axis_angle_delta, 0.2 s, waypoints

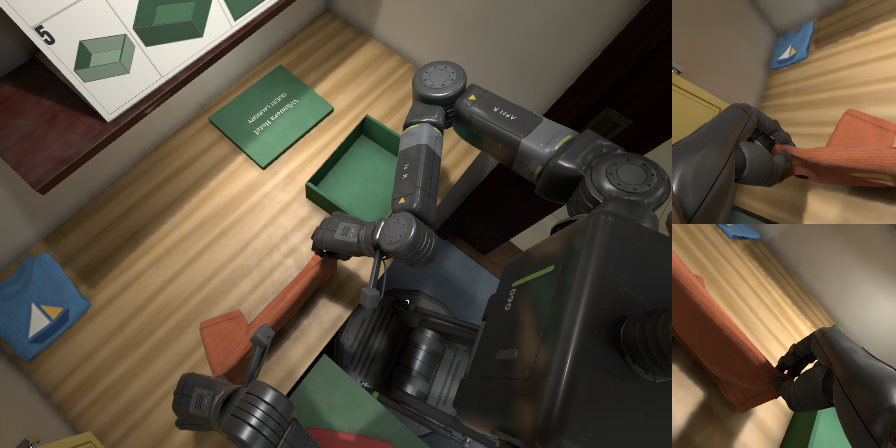R 363 -28 144, 6 0 -100, 100 5 6, 0, tips 17 45 122, 22 59 126, 4 56 125, -13 52 122, -28 54 109. L 433 282 144, 2 2 -100, -94 -33 -3, 0, tips 14 -48 121, 23 -58 126, 3 -57 125, -13 -51 122, -27 -53 109. Base. Camera 296 172 857, 11 -34 -93, -89 -45 6

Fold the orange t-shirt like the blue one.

right position: 0.0 0.0 0.0; thumb: 0.4 3.6 -2.4; index: -0.2 -2.7 -1.3; middle: 0.1 -1.2 -0.6; ring: 0.0 0.0 0.0; little: 0.0 0.0 0.0
left position: 0.0 0.0 0.0; thumb: 0.7 -3.3 -2.2; index: -0.4 2.5 -1.2; middle: 0.2 1.2 -0.6; ring: 0.0 0.0 0.0; little: 0.0 0.0 0.0
base: 0.0 0.0 0.0
